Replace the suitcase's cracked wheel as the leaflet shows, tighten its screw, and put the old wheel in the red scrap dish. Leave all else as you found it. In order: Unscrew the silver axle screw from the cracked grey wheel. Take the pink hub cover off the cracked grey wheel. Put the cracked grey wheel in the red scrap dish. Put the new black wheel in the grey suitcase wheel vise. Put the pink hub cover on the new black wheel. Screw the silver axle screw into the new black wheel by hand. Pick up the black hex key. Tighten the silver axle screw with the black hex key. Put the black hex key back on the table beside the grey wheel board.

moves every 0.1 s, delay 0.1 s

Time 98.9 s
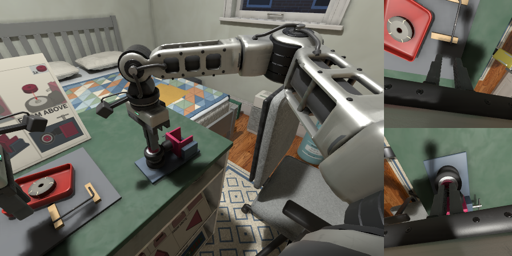C537 R473581333500600500444500583007e545522334 L423578288500600500571500430022e387516227

R500499500499531500509
hold
hold
R500500500500494500500
R500500499500475500500
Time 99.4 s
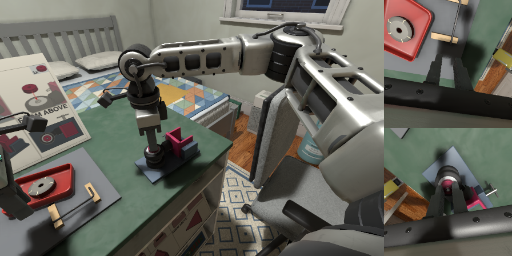C537 R473580334500600499466501594016e545521334 L423578288500600500571500430022e387516227

R500500500500455500500
R500500500500446500500e500501500
R500500500500444501500
R500500500500444501500
R500500500500445501500
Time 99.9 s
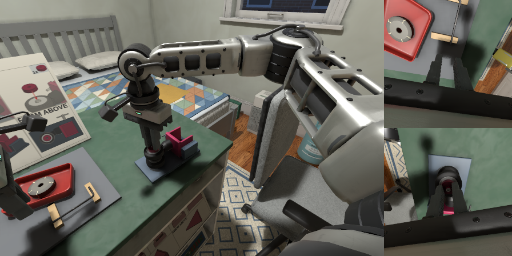C537 R473580333500600499404500527016e545523334 L423578288500600500571500430022e387516227

R500500500500445500500
R500501500500444500500
R500500500500444501500e501500500
R500500500500445501500
R500500500500445501500
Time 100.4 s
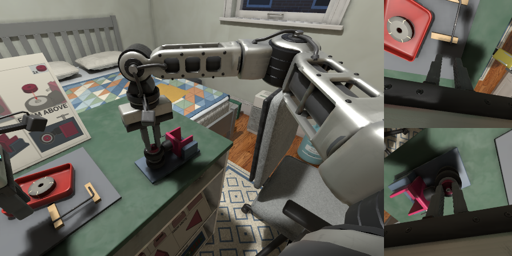C537 R473580333500600499435499424016e546524334 L423578289500600500571500430022e387516227

R500500500500444500500
R500500500500444500500
R500500500500445501500
R500500500500445501500
R500500500500445500500e500500500
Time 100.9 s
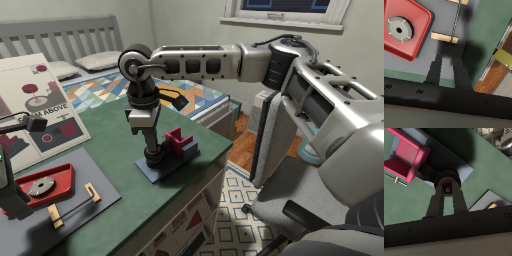C537 R473580333500600499532499405016e546527334 L423578288500600500571500430022e387516227

R500500500500444500500
R500500500500444501500
R500500500500445501500
R500500500500445500500
R500500500500444500500
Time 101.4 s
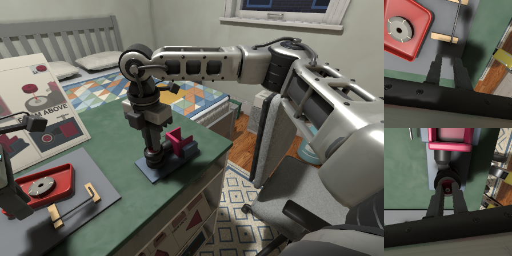C537 R473580333500600499598500479016e546528334 L423578288500600500571500430022e387516227

R500500500500444500500e500500500
R500500500500445500500
R500500500500445500500
R500500500500445500500
R500500500500444501500
